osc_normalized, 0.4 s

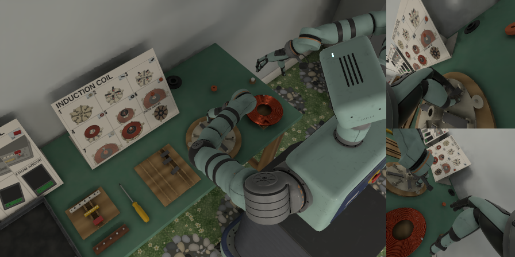R 434 -239 966, 0 0 -100, 82 57 0, 81, tips 13 -10 103, 20 89 104, 5 90 105. L 478 -2 790, 0 0 -100, -74 -68 0, 5, tips 12 -27 104, 13 -51 105, 6 -37 58. Base. Camera -51 561 1960, 41 -35 -84, -65 -76 0

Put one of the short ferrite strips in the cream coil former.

[0.000, 0.000, 0.000, 0.000, 0.000, 0.000, -1.00, 0.000, 0.000, 0.000, 0.000, 0.000, 0.000, 0.000, 0.000, 0.000, 0.002, 0.009, -0.008, 0.000, 0.000, 0.000, 0.87, -0.001, 0.022, 0.007, -0.001, -0.020, 0.004, 0.000, 0.000, 0.000, 0.000, 0.000, 0.000]
